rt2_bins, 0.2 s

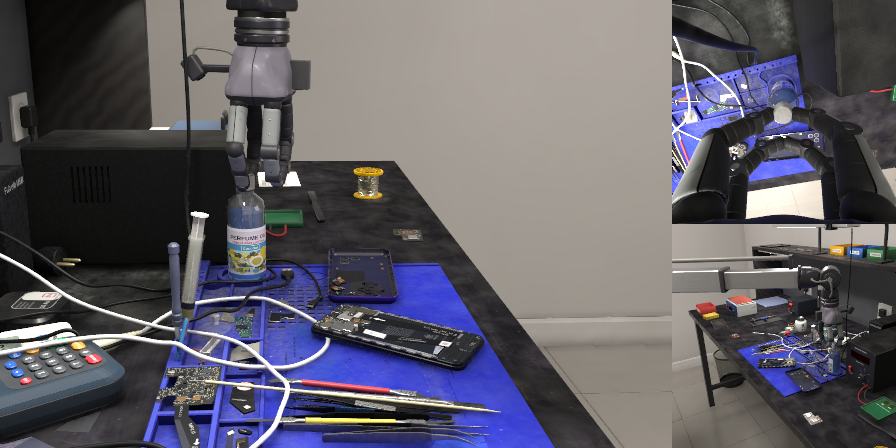R 642 762 903, 1 1 -100, 98 -21 0, 13, tips 19 -15 143, 18 14 143, -18 5 140, -18 -5 140. Camera -198 742 1087, 96 -7 -27, -7 -100 1

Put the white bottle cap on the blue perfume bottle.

0 127 129 128 129 128 113 255 128 128 128 128 128 128 128 128 128 128 128 128
